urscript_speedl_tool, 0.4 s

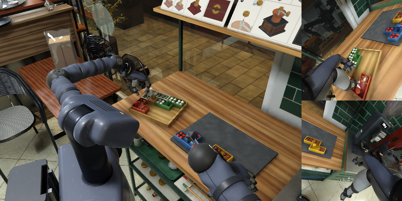R 188 671 437, 0 100 0, 95 0 31, 96, tips 15 -12 123, 21 106 124, 4 106 125, -13 107 122, -28 104 102. L -100 775 1105, 3 100 -5, -96 2 -28, 30, tips 15 -24 124, 24 -69 126, 6 -69 125, -10 -41 66, -22 -39 60. Base. Camera 1761, -4 60 80, 100 7 0

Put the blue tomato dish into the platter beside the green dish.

speedl(in_tool([0.000, 0.000, 0.000, 0.00, 0.00, 0.00]), a=5) # right
rq_move(0) # right
set_thumb([0.000, 0.000, 0.000]) # right
set_index([0.000, 0.000, 0.000]) # right
set_middle([0.000, 0.000, 0.000]) # right
set_ring([0.000, 0.000, 0.000]) # right
set_little([0.000, 0.000, 0.000]) # right
speedl(in_tool([0.261, -0.184, 0.048, -0.23, 0.05, 0.89]), a=5) # left
rq_move(174) # left
set_thumb([0.000, 0.000, 0.000]) # left
set_index([0.000, 0.000, 0.000]) # left
set_middle([0.000, 0.000, 0.000]) # left
set_ring([0.000, 0.000, 0.000]) # left
set_little([0.000, 0.000, 0.000]) # left
set_base([0.000, 0.000, 0.000])
